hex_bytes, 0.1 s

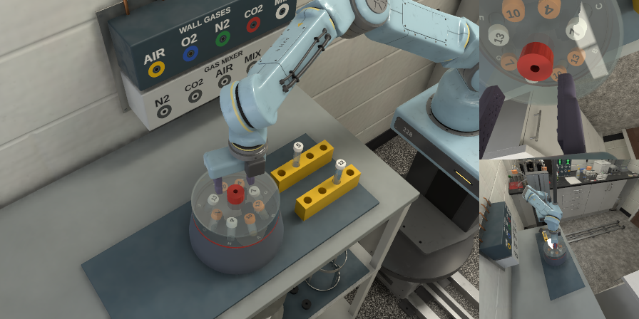R 10 768 549, -1 100 -4, 94 2 35, 52. Base. Camera 966, -1 79 61, 100 1 0

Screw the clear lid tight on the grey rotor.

7A880172A85C78E7A946F800800800
